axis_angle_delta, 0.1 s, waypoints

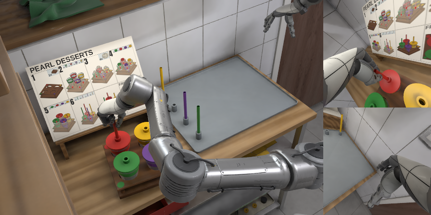R 674 -272 247, 0 0 -100, 94 34 0, 104, tips 9 -10 133, 25 112 135, 6 113 135, -11 113 131. L 650 579 215, 6 0 -100, -70 -71 -4, 0, tips 17 -39 134, 17 -62 135, 7 -49 68, -11 -46 60. Base. Camera -228 864 1112, 64 -36 -68, -55 -83 -8

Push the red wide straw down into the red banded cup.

right position: 0.0 0.0 0.0; ring: 0.0 0.0 0.0
left position: 0.2 0.0 -0.3; rotation: 0.47 0.88 0.07 0.9; gripper: 0.0; thumb: -0.1 -0.9 -0.3; index: 0.1 0.7 -0.2; middle: 0.0 0.0 0.1; ring: 0.0 0.0 0.1
base: 0.0 0.0 0.0
